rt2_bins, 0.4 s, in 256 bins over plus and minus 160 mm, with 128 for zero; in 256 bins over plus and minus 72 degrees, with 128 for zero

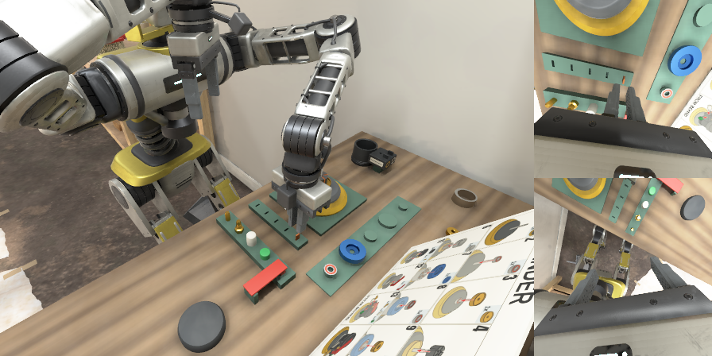R 229 -52 1072, 0 0 -100, 50 -87 0, 92. L 432 -23 845, 0 0 -100, 98 -19 0, 13. Base. Camera 639 -371 1289, -50 60 -63, 78 63 -1

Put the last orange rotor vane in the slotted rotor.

0 128 128 128 128 128 128 42 129 128 111 128 128 129 226 128 128 128
